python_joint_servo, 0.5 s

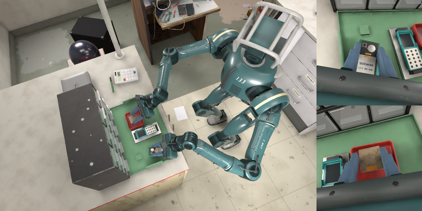R joints 85 11 -75 75 -143 77 62, 674 -19 55, 78 0 -63, 0 -100 0, 42. L joints 74 45 -56 97 -122 68 26, 632 196 72, 73 -26 -63, -34 -94 0, 33. Torso joints 249. Base. Camera 640 474 1067, -10 -45 -89, -93 35 -7
right.servo_j([1.492, 0.193, -1.307, 1.305, -2.499, 1.349, 1.083])
right.gripper.move(0.042)
left.servo_j([1.284, 0.783, -0.970, 1.689, -2.128, 1.181, 0.462])
left.gripper.move(0.033)
torso.move(0.249)
base.move(0.000, 0.000, 0.000)

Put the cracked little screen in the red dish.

right.servo_j([1.450, 0.200, -1.332, 1.316, -2.540, 1.319, 1.114])
right.gripper.move(0.032)
left.gripper.move(0.000)
